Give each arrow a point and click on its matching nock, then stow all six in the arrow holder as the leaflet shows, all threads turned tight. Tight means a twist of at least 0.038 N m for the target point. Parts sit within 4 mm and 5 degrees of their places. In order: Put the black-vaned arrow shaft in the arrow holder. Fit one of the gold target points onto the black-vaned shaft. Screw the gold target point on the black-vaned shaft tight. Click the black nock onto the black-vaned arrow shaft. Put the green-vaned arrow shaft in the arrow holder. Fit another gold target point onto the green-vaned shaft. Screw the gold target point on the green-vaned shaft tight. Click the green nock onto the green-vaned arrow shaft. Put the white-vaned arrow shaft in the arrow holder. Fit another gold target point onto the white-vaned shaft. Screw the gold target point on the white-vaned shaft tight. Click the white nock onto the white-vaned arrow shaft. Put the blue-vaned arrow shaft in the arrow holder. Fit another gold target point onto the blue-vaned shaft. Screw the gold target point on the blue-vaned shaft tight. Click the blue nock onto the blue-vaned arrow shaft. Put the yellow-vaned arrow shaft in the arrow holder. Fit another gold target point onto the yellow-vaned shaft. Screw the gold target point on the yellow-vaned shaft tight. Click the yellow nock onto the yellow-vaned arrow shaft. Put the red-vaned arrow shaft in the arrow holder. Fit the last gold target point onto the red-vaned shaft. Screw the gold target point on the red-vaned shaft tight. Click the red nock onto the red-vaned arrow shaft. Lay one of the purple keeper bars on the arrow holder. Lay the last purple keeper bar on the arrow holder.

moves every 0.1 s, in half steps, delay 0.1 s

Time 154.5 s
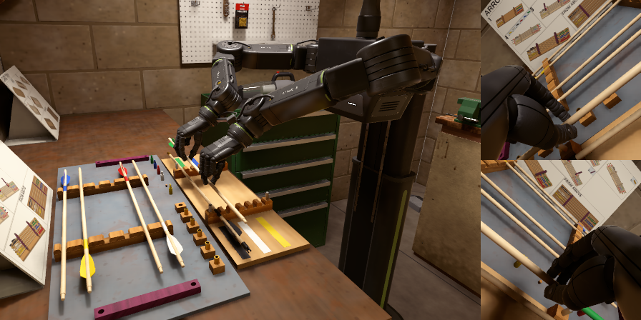C522 R465588479484598492411482458005t513530605i520547606m506547605r492534552l482533547e491526563 L485588438484598492589518542000t512470605i513453606m506464560r492465553l482467548e567518410

L495504497 B486498500
hold
hold
hold
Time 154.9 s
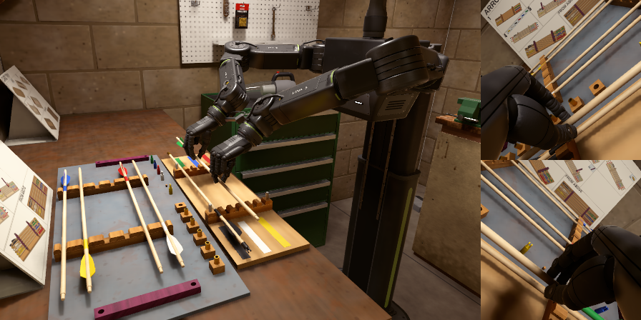C522 R469589481484598492411483458005t513530605i520547606m506547605r492534552l482533547e497526568 L488589441484598493589517542000t512470605i513453606m506464560r492465553l482467548e574518415

hold
hold
hold
hold
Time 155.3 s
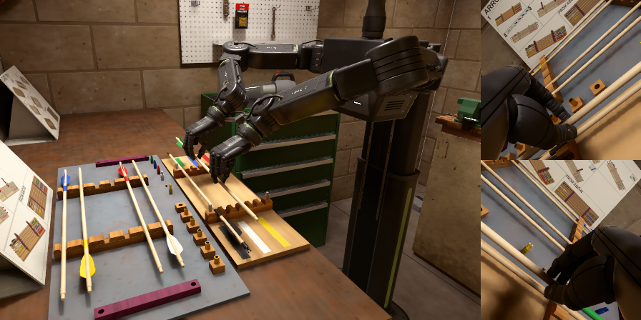C522 R469588482484598492411482458005t513530605i520547606m506547605r492534552l482533547e497526568 L489588441484598493589518542000t512470605i513453606m506464560r492465553l482467548e574518415

hold
R496530501 L496530501
R496556503 L494556501
R496554503 L494554501
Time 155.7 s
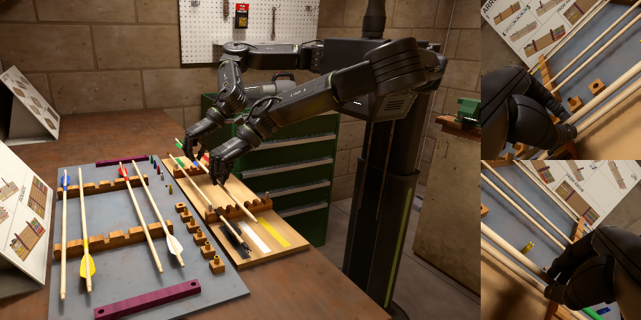C522 R469590481484598492411483458005t513530605i520547606m506547605r492534552l482533547e497527568 L488590441484598493589517542000t512470605i513453606m506464560r492465553l482467548e574519415

R498532502 L498532502
R500510502 L500510502
hold
hold
